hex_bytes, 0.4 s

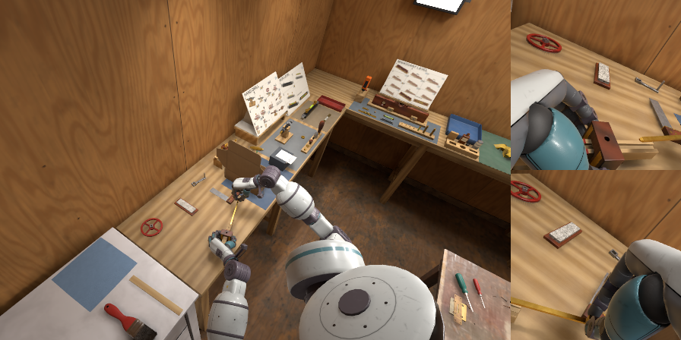R 32 1101 851, -9 100 0, -92 -8 39, 0, tips 21 48 153, 25 68 155, 9 56 79. L -20 1158 657, 22 55 80, 97 -1 -26, 50, tips 22 -22 153, 29 -92 154, 6 -92 154. Base. Camera 1191, 8 72 69, 99 -11 0

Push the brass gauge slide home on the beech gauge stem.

7FE7FC832800800800FFF800800800800800800800800800800800800800800800B51800800800800800800800800800800800800
